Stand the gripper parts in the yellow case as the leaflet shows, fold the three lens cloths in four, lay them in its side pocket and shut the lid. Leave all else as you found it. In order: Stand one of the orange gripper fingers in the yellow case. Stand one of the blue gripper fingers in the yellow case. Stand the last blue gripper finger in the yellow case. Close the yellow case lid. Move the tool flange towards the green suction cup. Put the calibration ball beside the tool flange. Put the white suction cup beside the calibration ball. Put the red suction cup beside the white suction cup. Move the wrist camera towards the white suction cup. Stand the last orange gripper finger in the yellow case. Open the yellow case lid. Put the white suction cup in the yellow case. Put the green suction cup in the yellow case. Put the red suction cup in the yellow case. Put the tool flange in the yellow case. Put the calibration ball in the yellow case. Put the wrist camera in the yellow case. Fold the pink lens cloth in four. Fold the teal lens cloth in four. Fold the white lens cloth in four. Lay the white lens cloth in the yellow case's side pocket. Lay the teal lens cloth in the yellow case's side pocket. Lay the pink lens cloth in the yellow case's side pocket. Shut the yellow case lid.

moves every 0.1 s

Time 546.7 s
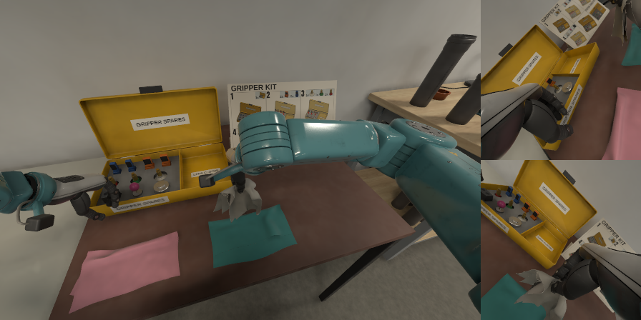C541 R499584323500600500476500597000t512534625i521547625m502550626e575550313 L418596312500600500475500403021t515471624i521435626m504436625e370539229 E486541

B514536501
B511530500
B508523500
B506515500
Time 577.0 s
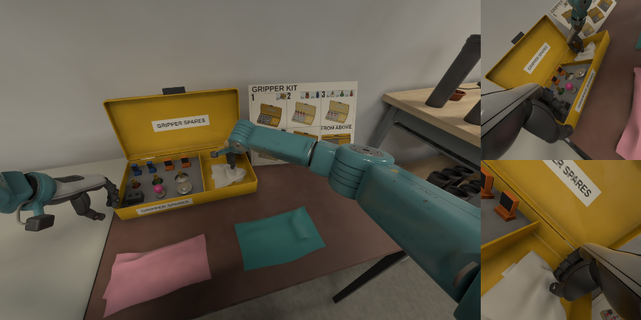C541 R491618378500600501474499597013t515533624i521560625m504560625e558562313 L418595312500600500475500403021t515471624i521435626m504436625e370540230 E486541

Rt500501500
hold
Rm501500501
hold
Rt500501500
hold
R501501500m499500499
hold
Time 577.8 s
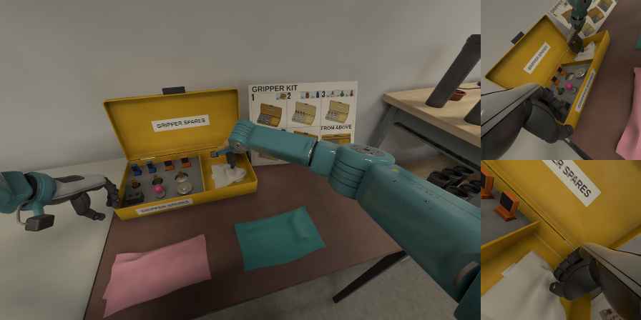C541 R491617378500600500474500597012t515533624i521560625m504561625e558562313 L418595312500600500475500403021t515471624i521435626m504436625e370539229 E486541

hold
R500501500
Rm500499500
R500498500
R500493500
R499486500500501500500
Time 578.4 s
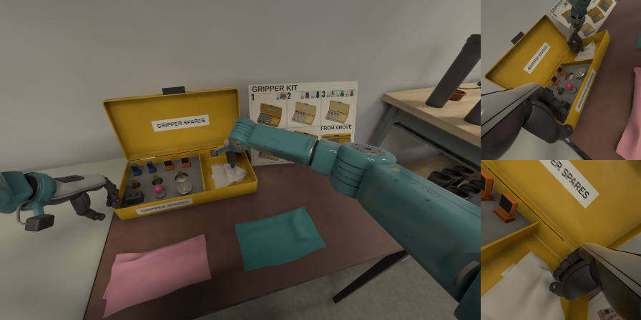C541 R491615378500600500474500597011t515534624i521560625m504560625e558562313 L418596312500600500475500403021t515471624i521435626m504436625e370539229 E486541

R498480499
R495478497t500499500
R491481494
R485486491
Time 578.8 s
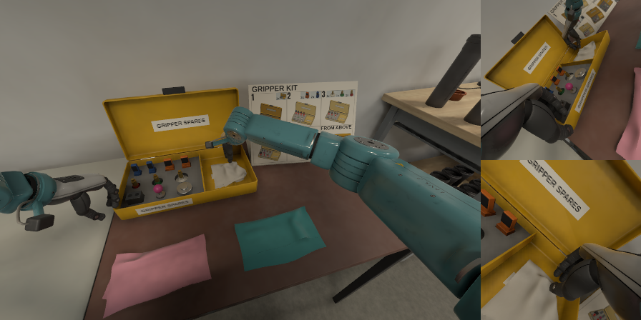C541 R488607376500600500475500597012t515533624i521560625m504560625e558558314 L418595312500600500475500403021t515471624i521435626m504436625e370539229 E486541

R482489491
R480494491
R481500493
R484503494
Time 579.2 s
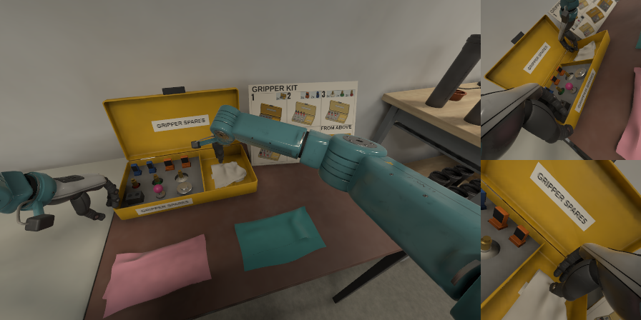C541 R480605373500600500475500597012t515533624i521560625m504560625e552558313 L418595312500600500475500403021t515471624i521435626m504436625e370539229 E486541

R488503496
R492502497
hold
hold
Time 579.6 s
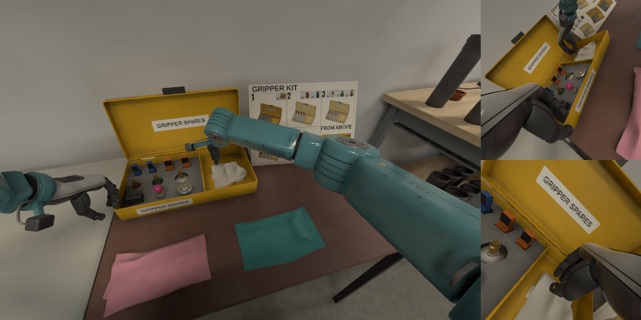C541 R478606371500600500475500597012t515533624i521560625m504560625e549558313 L418595312500600500475500403021t515471624i521435626m504436625e370539229 E486541

hold
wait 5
R504491496500498500500
R509481491499496500500e517490504
R516476484499492500500e529487505
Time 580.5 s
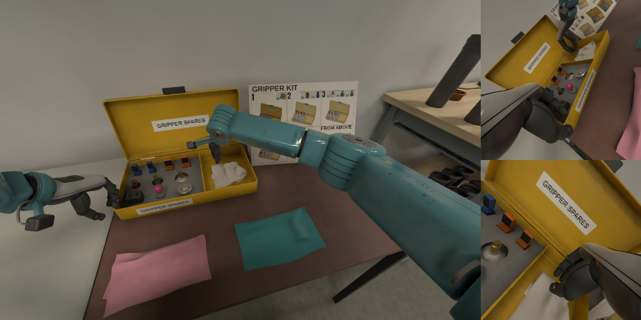C541 R479602370500600500472500596012t515533624i521560625m504560625e553556314 L418596312500600500475500403021t515471624i521435626m504436625e370539229 E486541

R521478478500488500500
R524486474500484500500
R525493472499482500500t500497500i500503500m500503500
R525497471499482499500t500492500i500508500m500509500
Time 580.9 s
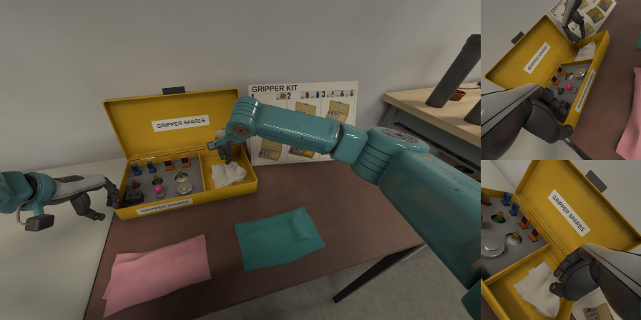C541 R489596359500600501452500588013t515532624i521561625m504561625e570554314 L418596312500600500475500403021t515471624i521435626m504436625e370540229 E486541

R524498471499482500500t500487500i500513500m500514500
R524498471499482500500t500484500i500516500m500517500
R524498472499481500500t500483500i500517500m500517500
R523500473499481500500
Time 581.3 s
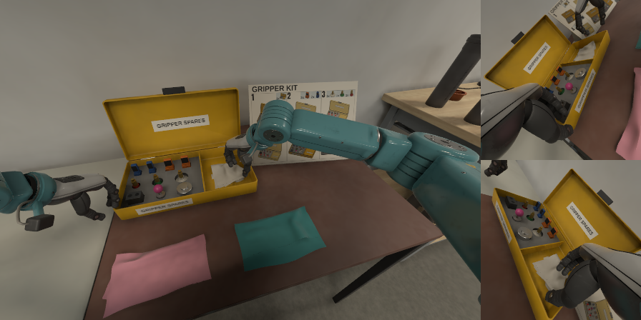C541 R500595347500600501431500572049t515515625i521579626m504580625e586555309 L418596312500600500475500403021t515471624i521435626m504436625e370540229 E486541

R522502474499482500500
R520505475499482500500
R518507477499481500500e524496487
R517508478500482500500
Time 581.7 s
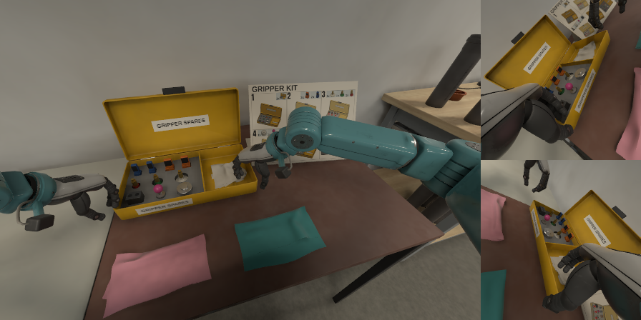C541 R508597337500600500414500551061t515509624i521585625m504585625e598554303 L418596312500600500475500403021t515471624i521435626m504436625e370540229 E486541

R517509478500482500500
R517509478499482500500
R517508478499482500500
R517508478500482500500
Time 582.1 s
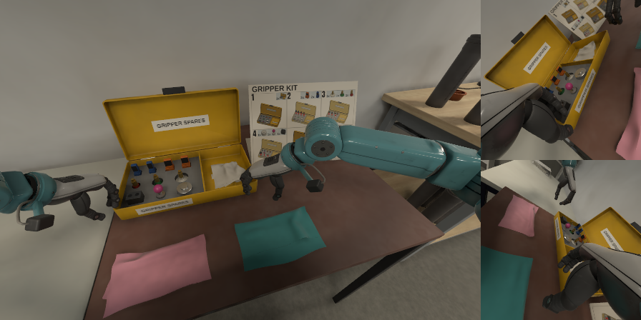C541 R516600327500600500404500527061t515509624i521585625m504585625e607554297 L418596312500600500475500403021t515471624i521435626m504436625e370539229 E486541

R517509478500482500500
R518509479499482500500
R517509478499482499500
R516511478500482499500
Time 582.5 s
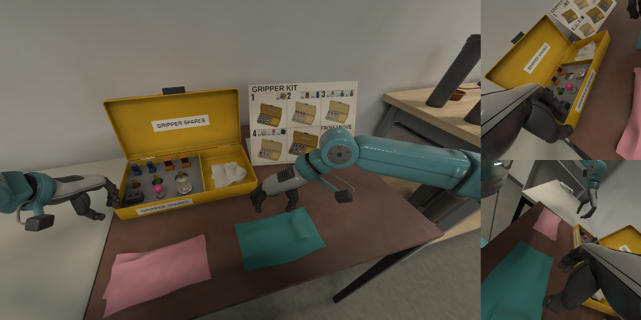C541 R523604318500600501400500500061t515509624i521585625m504585625e613554292 L418596312500600500475500403021t515471624i521435626m504436625e370540229 E486541

R515516480500482500500
R511523484499484501500
R506529489499487500500
R502527494500492500500
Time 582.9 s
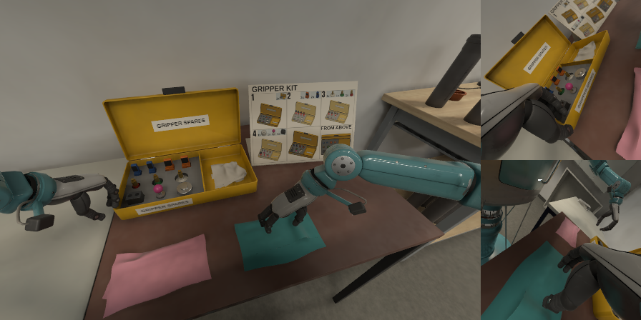C541 R528613311499600500403499477061t515509624i521585625m504585625e615557289 L418595312500600500475500403021t515471624i521435626m504436625e370540229 E486541

R501520497500496500500
R501510499
R500503500
hold
hold
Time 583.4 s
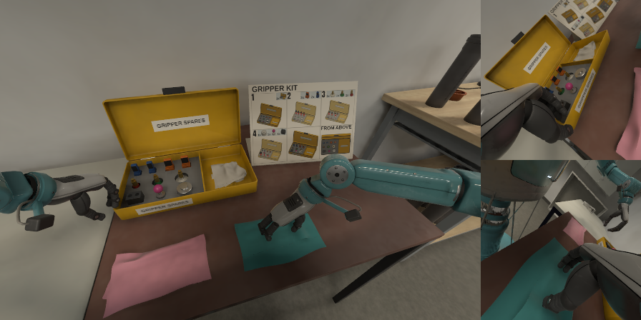C541 R528619310499600500404500474061t515509624i521585625m504585625e614559289 L418596312500600500475500403021t515471624i521435626m504436625e370539229 E486541

hold
hold
R499499500
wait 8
R500501500
R500503500
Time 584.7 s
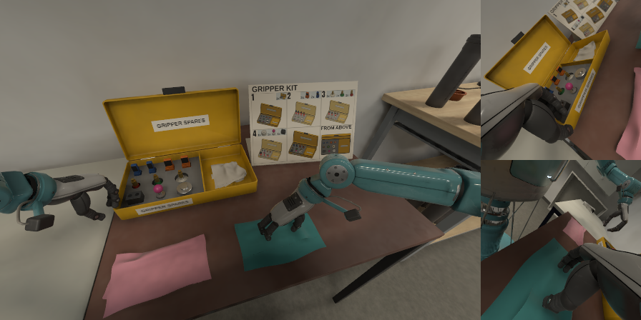C541 R528618310499600500404499474061t515509624i521585625m504585625e614559289 L418596312500600500475500403021t515471624i521435626m504436625e370540229 E486541

R500504500
R500504500
R500504500
R500503500
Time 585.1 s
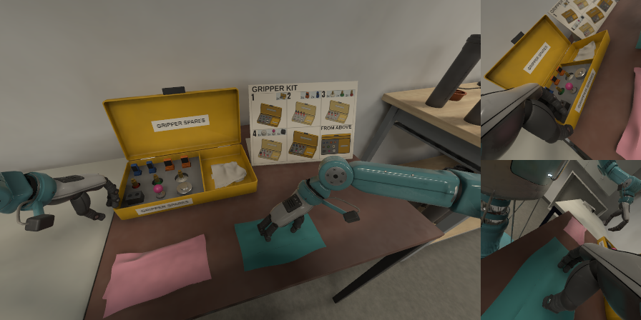C541 R528620310499600500404499474062t515508624i521585625m504585625e614559289 L418595312500600500475500403021t515471624i521435626m504436625e370540229 E486541

R500504500t500506500i500495500m500495500
hold
Ri500495500m500495500
Rt500505500i500495500m500495500
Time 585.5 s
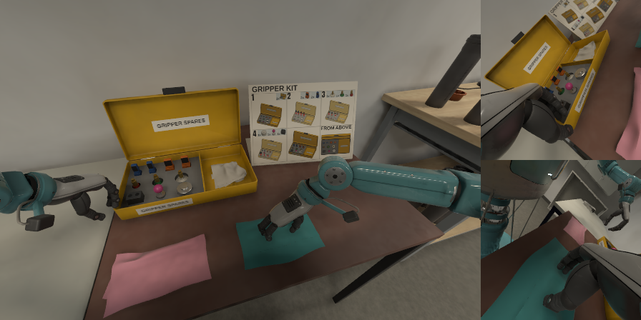C541 R528620310500600500403500474055t515511624i521580625m504580625e614559289 L418596312500600500475500403021t515471624i521435626m504436625e370540230 E486541

Rt500505500i500495500m500495500
Ri500495500m500496500
R501503500t500505500i500495500m500496500
Ri500495500m500496500
